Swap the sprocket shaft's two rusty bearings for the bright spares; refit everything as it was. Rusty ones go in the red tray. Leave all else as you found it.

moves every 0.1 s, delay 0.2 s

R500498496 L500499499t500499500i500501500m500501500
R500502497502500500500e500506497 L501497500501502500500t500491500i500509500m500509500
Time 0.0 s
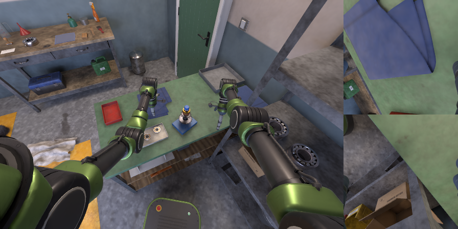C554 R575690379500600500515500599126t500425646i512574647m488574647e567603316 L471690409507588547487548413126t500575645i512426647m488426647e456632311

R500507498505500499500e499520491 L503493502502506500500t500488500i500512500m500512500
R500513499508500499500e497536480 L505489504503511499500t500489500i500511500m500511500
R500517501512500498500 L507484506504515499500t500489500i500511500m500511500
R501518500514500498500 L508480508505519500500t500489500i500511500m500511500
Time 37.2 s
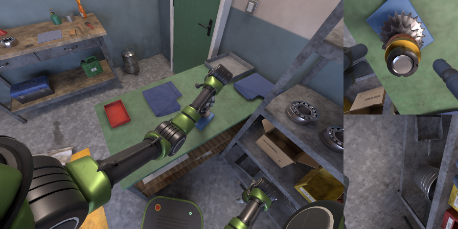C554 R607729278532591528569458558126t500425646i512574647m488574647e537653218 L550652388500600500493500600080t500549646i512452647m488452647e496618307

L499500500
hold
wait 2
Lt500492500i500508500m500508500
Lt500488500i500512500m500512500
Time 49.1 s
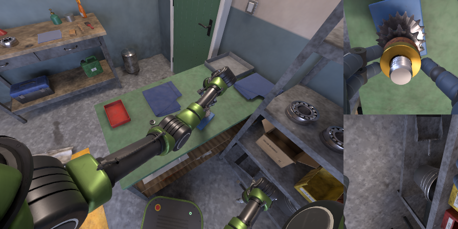C554 R607729278532591528569458558126t500425646i512574647m488574647e537653217 L550657388500600500453500588043t500531645i512472646m488470646e501611309

L499477498t500479494i500516496m500516496
L499464498
L494458497m500517496
L477464492500499500500i500515496
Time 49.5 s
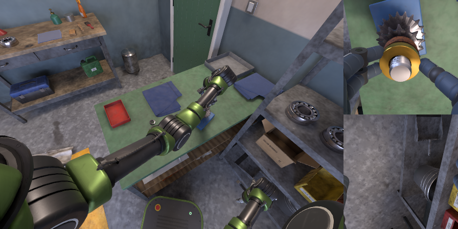C554 R607729278532591528569458558126t500425646i512574647m488574647e537653217 L550652388500600500453500588040t500530644i512473646m488471646e501610309

L457478487500498500500
L441496483500497500500
L434508482500497500500
L432516481500497500500
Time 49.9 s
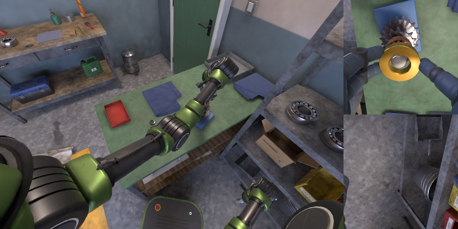C554 R607729278532591528569458558126t500425646i512574647m488574647e537653218 L542643386500600500452500588040t500529644i512472646m488471646e495617308

L431520480500497501500
L432521480500497501500
L432521480500497501500
L433521480500497500500
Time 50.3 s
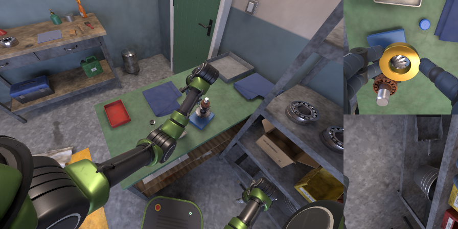C554 R607729278532591528569458558126t500425646i512574647m488574647e537653218 L518649379500600501449500586040t500529644i512472646m488471646e483632301

L433521480499497500500
L433521480499497500500
L433520481500497501500
L433520481500497501500
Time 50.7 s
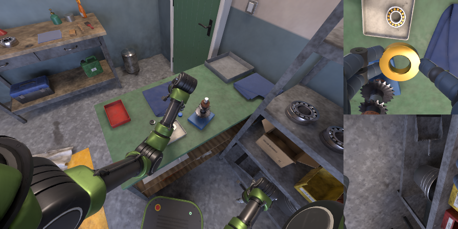C554 R607729278532591528569458558126t500425646i512574647m488574647e537653218 L497656373501600500446500584040t500529644i512472646m488471646e470643292

L433520481500497501500
L434521480500497500500
L433521480500497500500
L434521480500497500500
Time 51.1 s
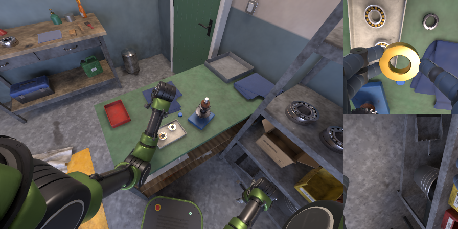C554 R607729278532591528569458558126t500425646i512574647m488574647e538653218 L478662368500600500443500582040t500529644i512472646m488471646e459650282

L434520480500497501500
L434521480500497501500
L435523481500497501500
L438529482500497500500
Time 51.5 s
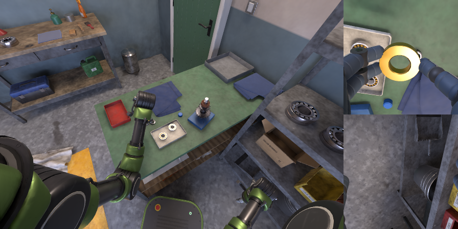C554 R608728278532591528569458558126t500425646i512574647m488574647e538653218 L453670361500600500440500580040t500529644i512472646m488471646e450654271

L444536483
L456547487500498500500
L470554490
L484552494
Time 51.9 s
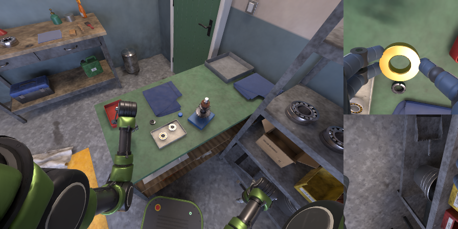C554 R608728278532591528569458558126t500425646i512574647m488574647e538653218 L434682356501600500438501578040t500529644i512472646m488471646e447656261

L494544497
L498531499501500501500
L500520499
R500500499 L500510498
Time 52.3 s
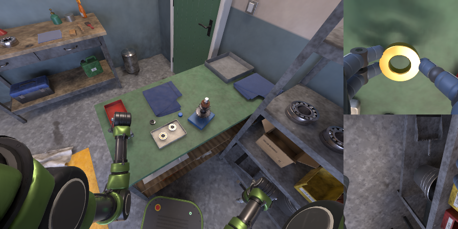C554 R608728278532591528569458558126t500425646i512574647m488574647e538653218 L431696355501600500437501578040t500529644i512472646m488471646e446656256

hold
L500500499
hold
hold
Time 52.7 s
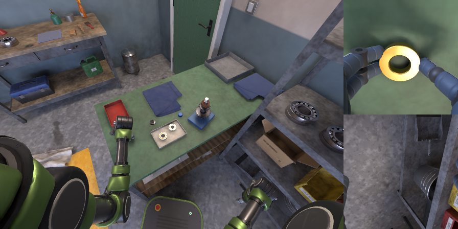C554 R608729278532591528569458558126t500425646i512574647m488574647e538653218 L430700355500600500438500578040t500529644i512472646m488471646e446656255

hold
hold
L501500500
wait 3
Lt500485497i500512497m500513497
L500499499t500495499i500504499m500505499
Lt500501500i500499500m500499500
